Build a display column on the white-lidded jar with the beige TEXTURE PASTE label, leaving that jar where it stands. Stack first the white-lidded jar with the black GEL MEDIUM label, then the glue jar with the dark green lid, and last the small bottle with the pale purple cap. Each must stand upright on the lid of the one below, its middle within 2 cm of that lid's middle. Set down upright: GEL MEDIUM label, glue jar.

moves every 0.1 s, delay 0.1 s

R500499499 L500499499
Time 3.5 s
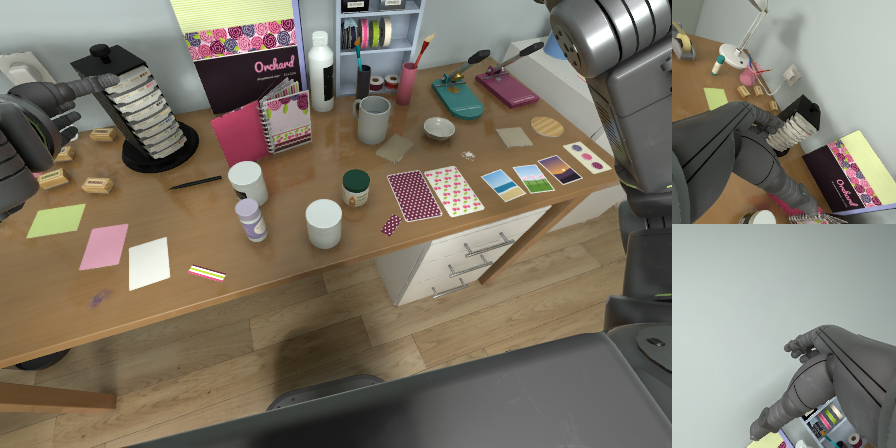C556 R534511358422496562560468573081t513490603i518589604m503590605r489590602l476588586e604575295 L424550330527524593592466481081t513510603i518411604m503411605r489410602l476412586e375528242

Rt500499500i500502500
Rt500493497i500508496m500505498r500502499
Rt499487493i500512493m500512493r500508496l499504497
Rt500483489i500518488m500514491r500512493l499509493
Rt499486489i500515489m500514490r500518487l498515486
Rt499491492i500512490m500510492
Rm500507494l499509491
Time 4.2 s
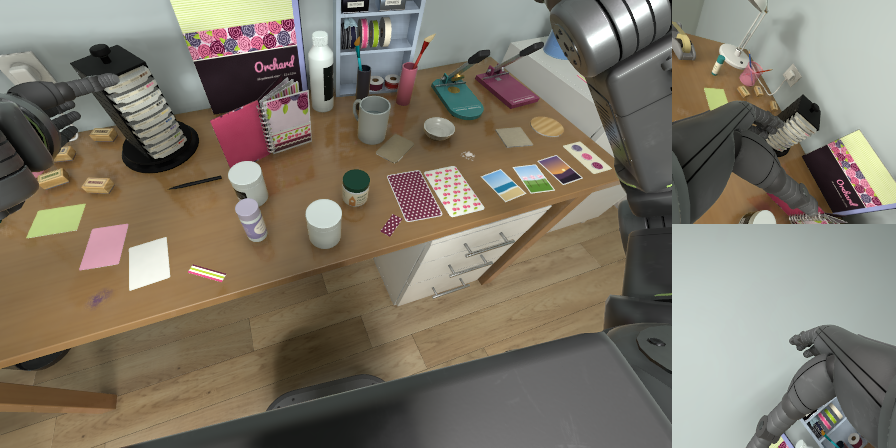C556 R534511358422496562560468573081t512473594i518604596m503603597r489602595l476594581e604575296 L424549330527524593592466482081t513510603i518411604m503411605r489410602l476412586e375528242

Rt501498498i500503496r500504497
Rl500503496
R499501499l499503496
R492506503498498498500
R480515509495494495500
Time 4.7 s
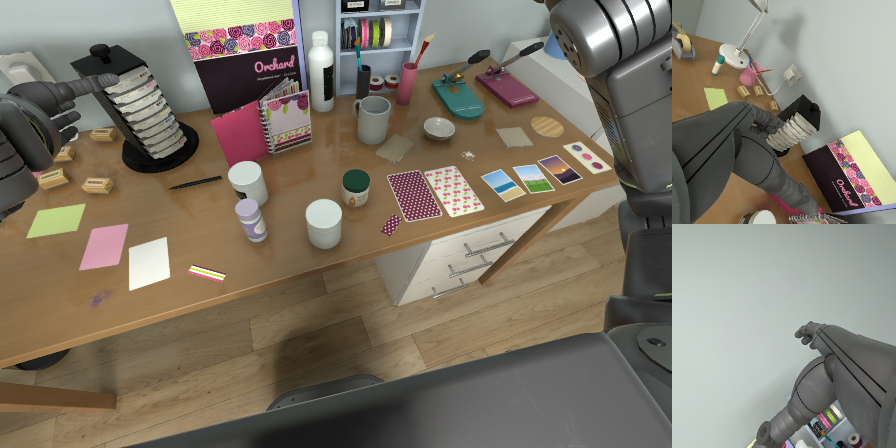C556 R534511358422496562560468573081t513469589i518610590m503610591r489611588l475602573e603575296 L424549330527524593592466482081t513510603i518411604m503411605r489410602l476412586e375528242

R463527517492490492500l499503497
R444540522489485487500e479499520 L500500499
R425553523486480483500l499502497e472497526
R408566520484475478500e467492530
R395577512484472474500l500501499e460489533
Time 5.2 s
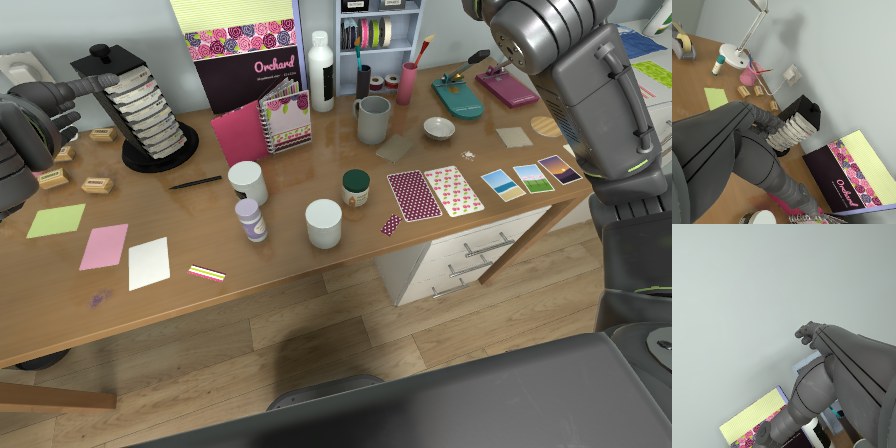C556 R516524365413514548543471585081t513469589i518610590m503610591r489611588l474605570e598575301 L424550330527524593592466482081t513510603i518411604m503411605r489410602l476412586e375528242

R388587503486469470500e454483535
R389594493488468467500e453478534
R397599485491468464500e449473533
R412599481494470463500e451469529
R430596481497473463500e452466525
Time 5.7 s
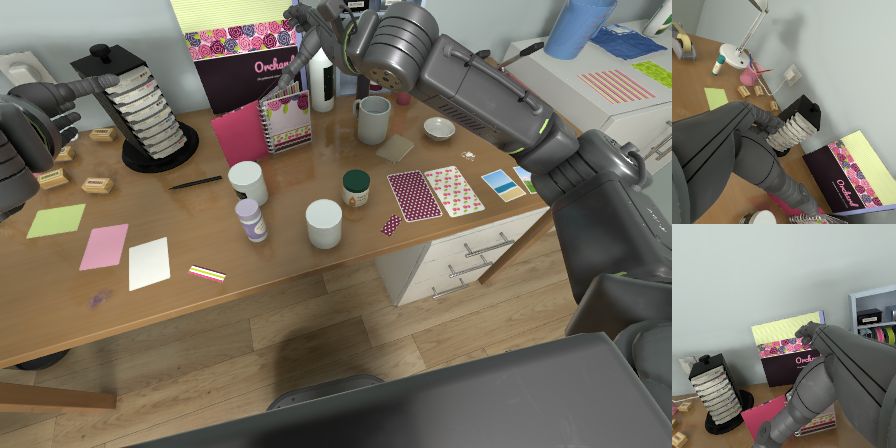C556 R475559364416554508496479598081t513469589i518610590m503610591r489611588l474606569e582570313 L424550330527524593592466482081t513510603i518411604m503411605r489410602l476412586e376528242

R450589486500477465500e456466520
R468579492502481468500e459466516
R483565498504486473500e467471511
R494550502504489478500e472476508
R500534504504493484500e480481505
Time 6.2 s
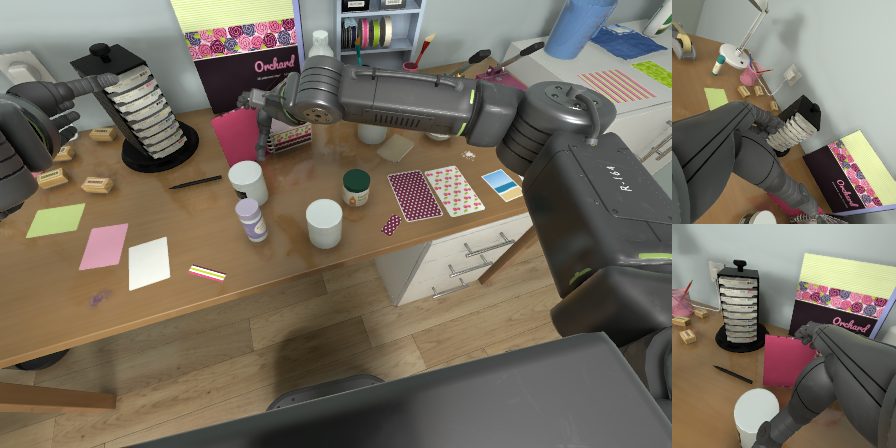C556 R459591359446583488462488592081t513469589i518610590m503610591r489611588l474606569e566558321 L424549330527524593592466482081t513510603i518411604m503411605r489410602l476412586e376528242

R502520503503496489500
hold
hold
hold
R501500499500500500500
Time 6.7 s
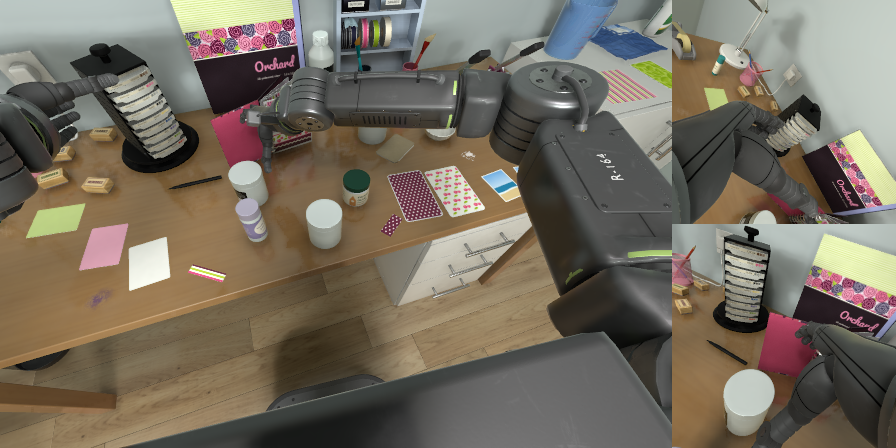C556 R460598360457590489457491590081t513469589i518610590m503610591r489611588l474606569e561553322 L424549330527524593592466482081t513510603i518411604m503411605r489410602l476412586e376528242

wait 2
R497508498t500504504i500495504m500495504r500494504l501496505
R494517497t500510508i500490508m500490508r500489508l502491509
R488528495t500508507i500499501m500499500r500494504l501496505
R485535494t500511506i500495502m500498500r500496503l501497503
R484538494t500498498i500497502m500497502r500498502l501499502
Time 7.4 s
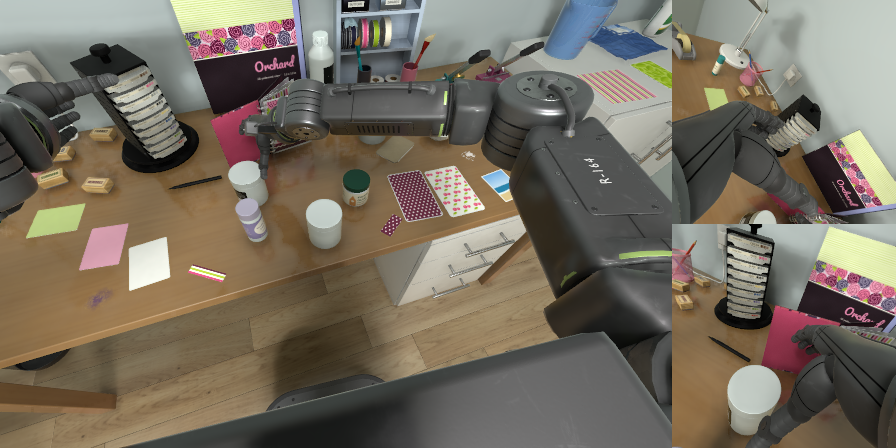C556 R457604360457590488456491590081t513477596i518604594m503605595r489603594l476600576e559555322 L424549330527524593592466482081t513510603i518411604m503411605r489410602l476412586e376528242

R484537494t500497498i500497503m500497503r500497503l501497503e480522498
R487531495t500497499i500499502m500497503
R489524495t500501501i500498502m500497503
R493516496t500503502
Rt500508504i500493503m500497501
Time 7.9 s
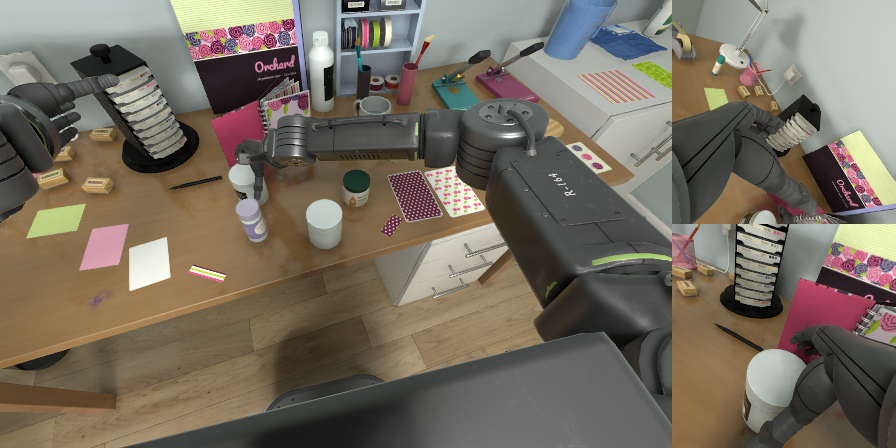C556 R452616358457590488456491590081t513477596i518601597m503601598r489600596l477597579e553564322 L424550330527524593592466482081t513510603i518411604m503411605r489410602l476412586e376528242

Rt501522508i500487505m500493502
Rt500502501i500499501m500499501
R501499499t500495498i500505498m500502500
hold
hold
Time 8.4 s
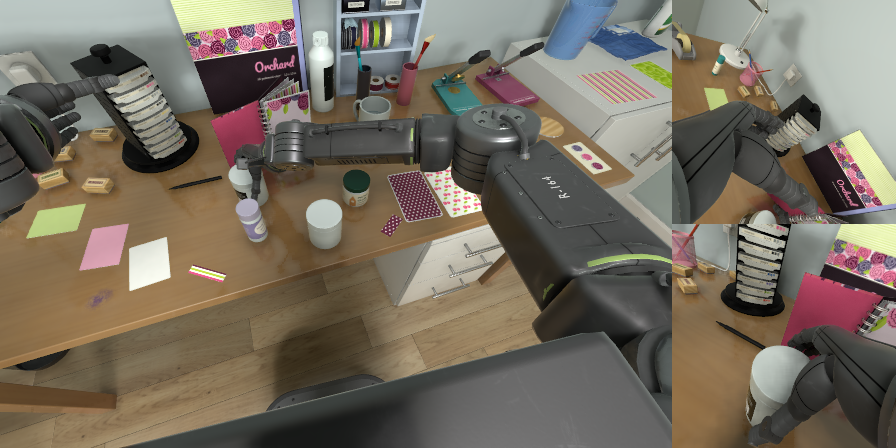C556 R451618358457590488457491590081t513483600i518597599m503599600r489600596l477597579e551565321 L424550330527524593592466482081t513510603i518411604m503411605r489410602l476412586e376528242

hold
R502498499
hold
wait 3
Rt500506503i500494504m500494504r500493504l500495504
Rt500511506i500488507m500488506r500488506l500490507
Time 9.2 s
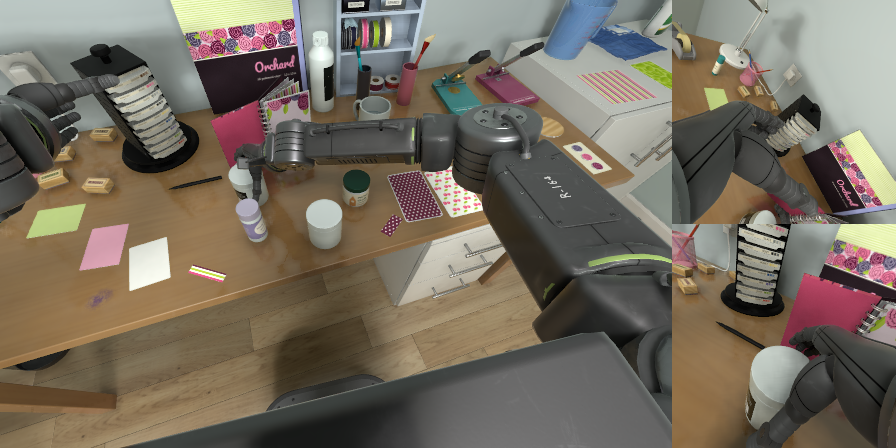C556 R451618358457590488457491590081t513480598i518599598m503600599r489600596l477597579e552565321 L424550330527524593592466482081t513510603i518411604m503411605r489410602l476412586e376528242

Rt500511505i500487506m500487505r500487505l500490507
Ri500485504m500487502r500488502l500491506
Rt500508502i500489502m500489501r500489501l500493504
Rt500509501i500495500m500487500r500488500l500494503
Rt500507501i500502500m500487500r500487500l500494503
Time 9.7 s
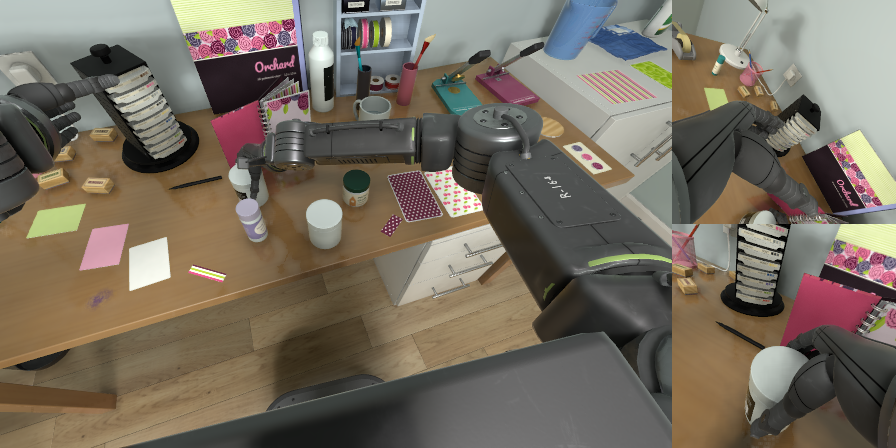C556 R451618358457590488457491590078t512492604i517582605m503583605r490583602l476585588e552565321 L424550330527524593592466482081t513510603i518411604m503411605r489410602l476412586e376528242

Rt500501500i500501500m500496500r500495500l500497501
Rt500506502i500489501m500496500r500495500l500493502
Rt501520503i500481500m500494500l501492502
Rt501531502i500479499m500491499l500495501
Ri500485499m500490499r500496500
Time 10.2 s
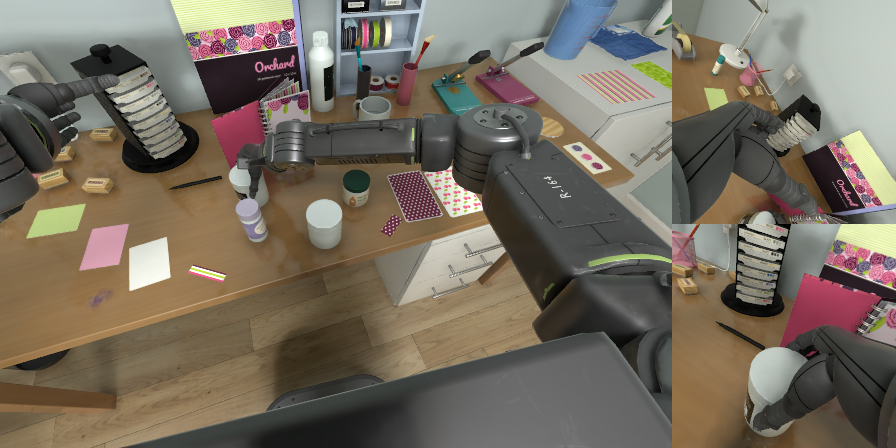C556 R451618358457589489457491590067t512497605i518576606m503576605r490572602l477573592e552565321 L424550330527524593592466482081t513510603i518411604m503411605r489410602l476412586e376528242

R501495499t501528501i499484500l499502499
R501486499i499483500m500488499
R501473499t500525500i499482500
R501459499500501501500
R503445498e506470504
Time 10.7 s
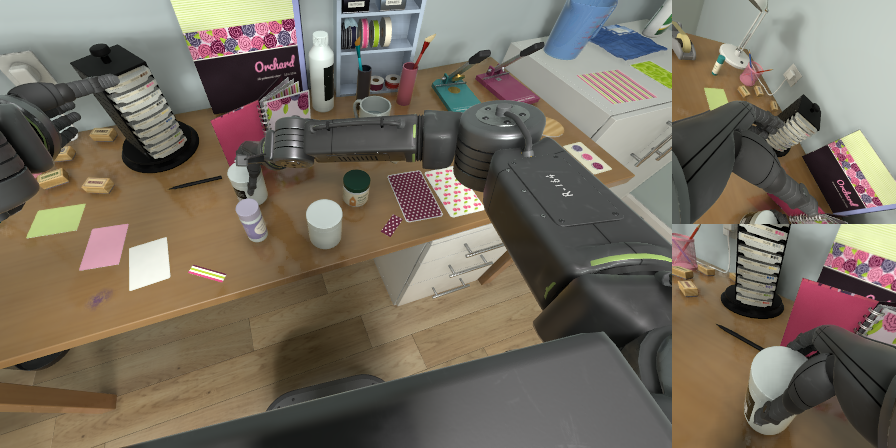C556 R451615357457590488457491590064t513500606i517578605m503577606r489572602l478569593e552564321 L424550330527524593592466482081t513510603i518411604m503411605r489410602l476412586e376528242

R504434497500502500500e506461504
R513431492500503500500e515459503
R526437483500504500500e529465499
R542449474500504500500e543473495
R554464465500504500500t499525500m501488498r501495500l499502499e556480490
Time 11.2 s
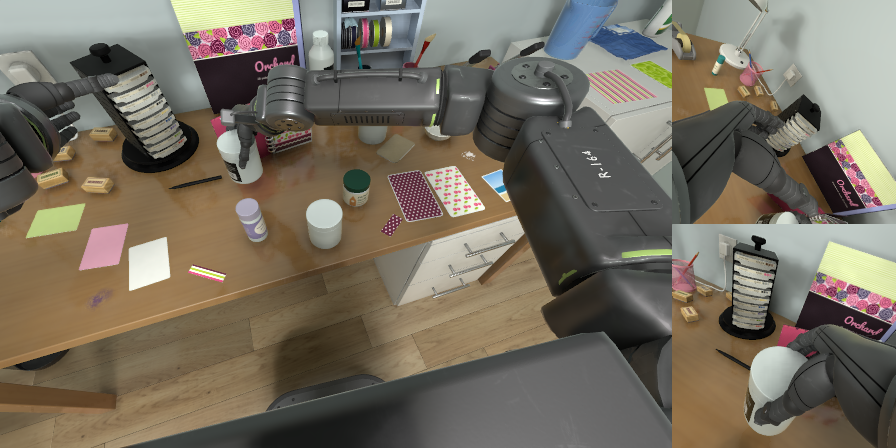C556 R454593356456589490460491591064t513501606i517577605m503577606r489572602l478570593e557551322 L424550330527524593592466482081t513510603i518411604m503411605r489410602l476412586e376528242

R563479461499504500500
R566489458499504500500
R566498458499504500500
R562505460
R555513464500502499500
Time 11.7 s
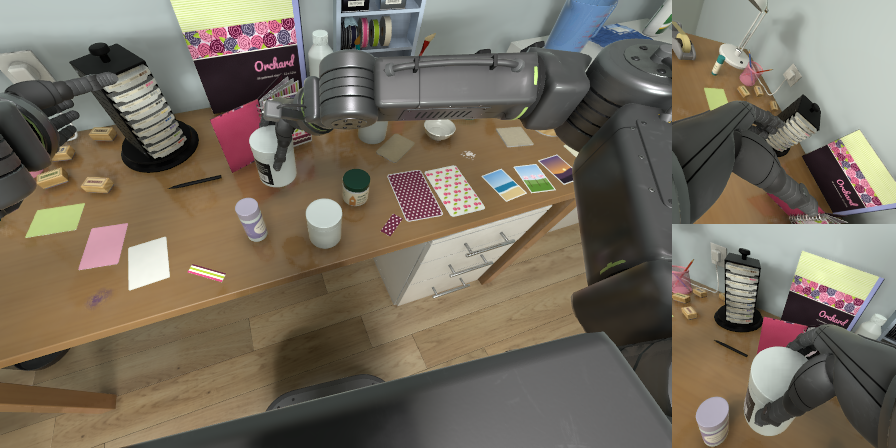C556 R475583343455589492465490593064t512500606i517577605m503576605r489572602l477569593e579546317 L424549330527524593592466481081t513510603i518411604m503411605r489410602l476412586e376528241

R546520470500502499500e542510477
R534523477e531509481
R524523484
R515518489
R509511494499500500500
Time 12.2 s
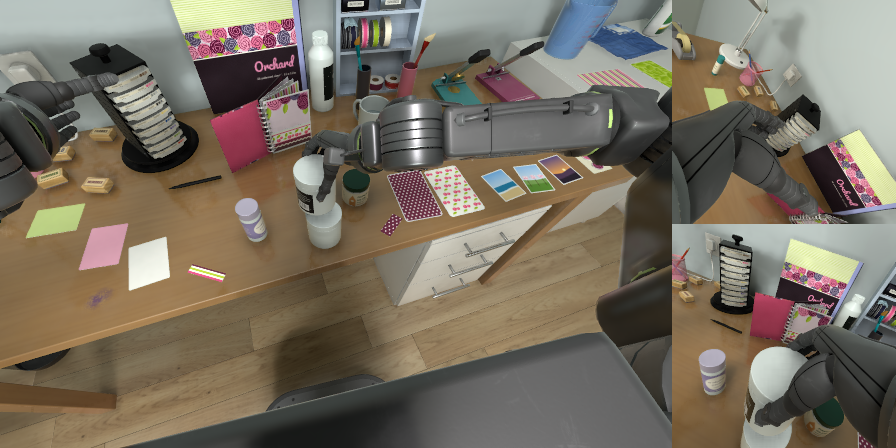C556 R492590332455589494468490594064t512500606i517577605m503576605r489572602l477569593e595550309 L424549330527524593592466481081t513510603i518411604m503411605r489410602l476412586e375528242

hold
R502501498
hold
hold
hold
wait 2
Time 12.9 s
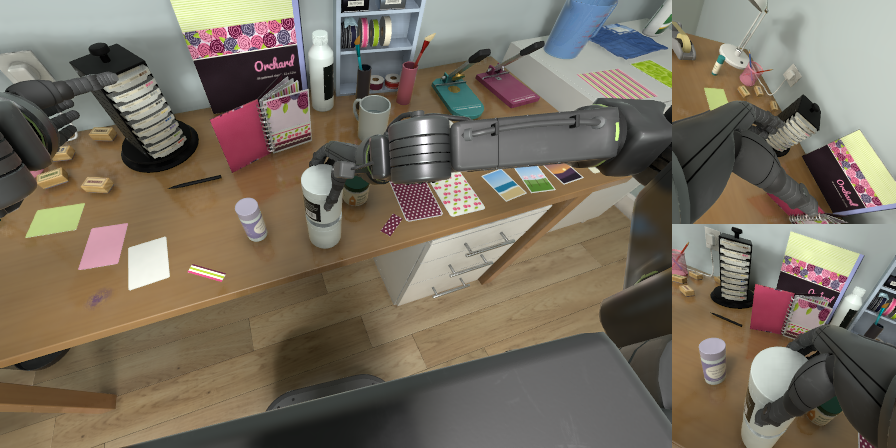C556 R494593331455589493468491594064t512500606i517577605m503576605r489572602l477570593e597551307 L424549330527524593592466482081t513510603i518411604m503411605r489410602l476412586e376528242

R500499499
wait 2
R500500499
R500502500
R500504501
R500505501
R500506501
R500506500t499524501i500482500l500502499
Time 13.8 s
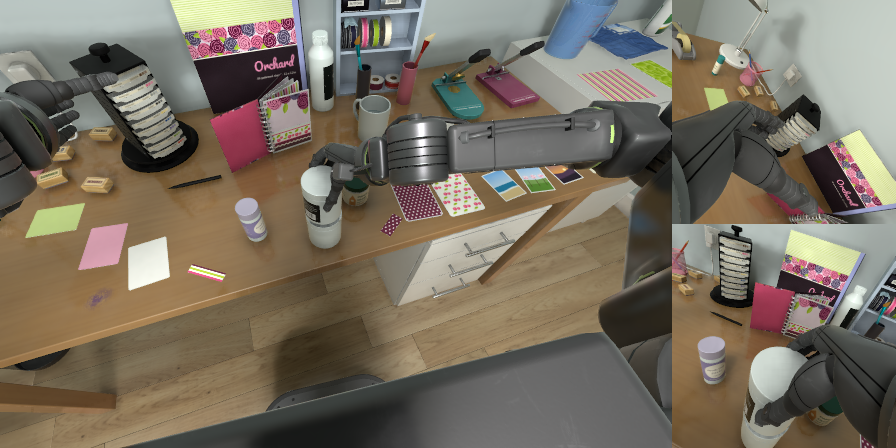C556 R493595331455589493468491594064t512500606i517577605m503576605r489572602l477570593e596552308 L424549330527524593592466482081t513510603i518411604m503411605r489410602l476412586e376528242

R501506499
R501506499
R501499499
hold
hold
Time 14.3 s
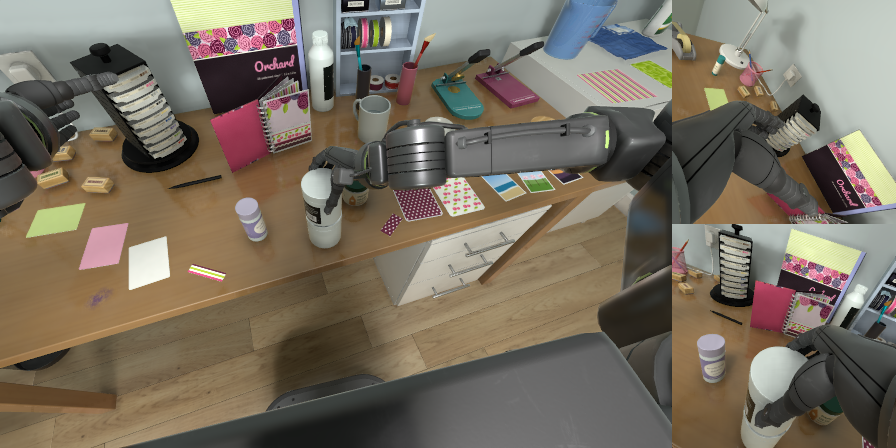C556 R493596332455589493467491594065t511499605i518576605m504576605r490572602l478570593e596553308 L424549330527524593592466482081t513510603i518411604m503411605r489410602l476412586e376528242

hold
Rt501525501i499483500m500489499
hold
Rt501524501i499484500m500490499
Rt501511501i500492500m500495499r500498500
Rt500499500i501500500m500500499r500501500l500499500
R500498499i500501500m500501500l500501500
Rt499499500i500502500m500502500r500502500l500502499
